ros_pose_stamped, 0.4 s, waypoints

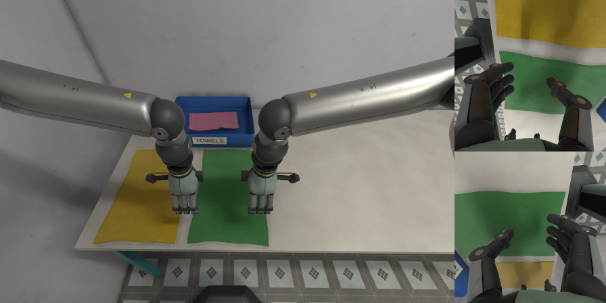R 413 -94 138, 0 1 -100, -100 0 0, 56, tips 0 -37 145, 23 36 147, 0 36 147, -23 36 147. L 412 117 138, 0 1 -100, 100 0 0, 55, tips 0 37 145, 23 -36 147, 0 -36 147, -23 -36 146. Base. Head 0 48. Camera 131 -1 666, 67 0 -74, 0 -100 0
right_pose: {position: {x: 0.4126, y: -0.0942, z: 0.1378}, orientation: {x: -0.707, y: 0.708, z: 0.004, w: 0.001}}
right_gripper: {position: 0.0557}
right_thumb: {thumb_x: 0.0000, thumb_y: -0.0374, thumb_z: 0.1453}
right_index: {index_x: 0.0230, index_y: 0.0362, index_z: 0.1468}
right_middle: {middle_x: 0.0000, middle_y: 0.0360, middle_z: 0.1468}
right_ring: {ring_x: -0.0230, ring_y: 0.0356, ring_z: 0.1468}
left_pose: {position: {x: 0.4124, y: 0.1165, z: 0.1383}, orientation: {x: -0.707, y: -0.707, z: -0.001, w: 0.002}}
left_gripper: {position: 0.0554}
left_thumb: {thumb_x: 0.0000, thumb_y: 0.0373, thumb_z: 0.1452}
left_index: {index_x: 0.0230, index_y: -0.0357, index_z: 0.1468}
left_middle: {middle_x: 0.0000, middle_y: -0.0358, middle_z: 0.1466}
left_ring: {ring_x: -0.0230, ring_y: -0.0361, ring_z: 0.1464}
base: {forward: 0.0000, left: 0.0000, turn_left: 0.000}
head: {pan: -0.002, tilt: 0.837}

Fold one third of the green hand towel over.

right_pose: {position: {x: 0.4130, y: -0.0937, z: 0.1376}, orientation: {x: -0.707, y: 0.708, z: 0.004, w: 0.000}}
right_gripper: {position: 0.0563}
right_thumb: {thumb_x: 0.0000, thumb_y: -0.0372, thumb_z: 0.1454}
right_index: {index_x: 0.0230, index_y: 0.0365, index_z: 0.1468}
right_middle: {middle_x: 0.0000, middle_y: 0.0364, middle_z: 0.1469}
left_pose: {position: {x: 0.4132, y: 0.1170, z: 0.1379}, orientation: {x: -0.707, y: -0.707, z: 0.000, w: 0.003}}
left_gripper: {position: 0.0557}
left_thumb: {thumb_x: 0.0000, thumb_y: 0.0377, thumb_z: 0.1452}
left_index: {index_x: 0.0230, index_y: -0.0360, index_z: 0.1469}
left_middle: {middle_x: 0.0000, middle_y: -0.0361, middle_z: 0.1467}
left_ring: {ring_x: -0.0230, ring_y: -0.0364, ring_z: 0.1465}
base: {forward: -0.0653, left: -0.0146, turn_left: 0.002}
